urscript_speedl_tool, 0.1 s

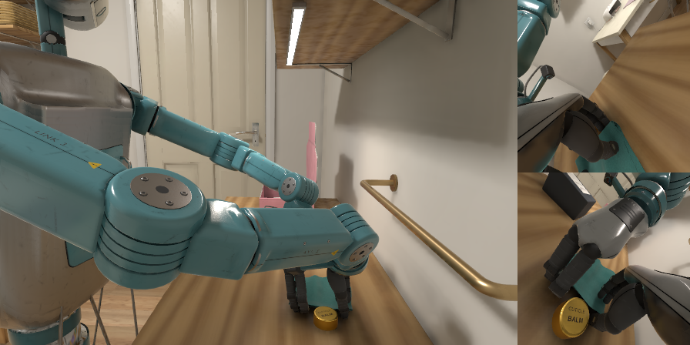R 161 361 541, 15 99 4, 18 -6 98, 30, tips 15 24 125, 21 69 125, 4 69 126. L 81 362 557, 14 99 -2, 18 -1 98, 30, tips 15 -24 124, 21 -69 125, 4 -70 125. Base. Camera 378, 0 19 98, 100 0 0

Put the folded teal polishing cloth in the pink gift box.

speedl(in_tool([0.000, 0.000, 0.000, 0.00, 0.00, 0.00]), a=5) # right
rq_move(206) # right
set_thumb([0.003, 0.034, 0.000]) # right
set_index([0.000, -0.025, 0.000]) # right
set_middle([0.000, -0.030, 0.000]) # right
speedl(in_tool([0.000, 0.000, 0.000, 0.00, 0.00, 0.00]), a=5) # left
rq_move(199) # left
set_thumb([-0.002, -0.026, 0.000]) # left
set_index([0.000, 0.020, 0.000]) # left
set_middle([0.000, 0.025, 0.000]) # left
set_base([0.000, 0.000, 0.00])
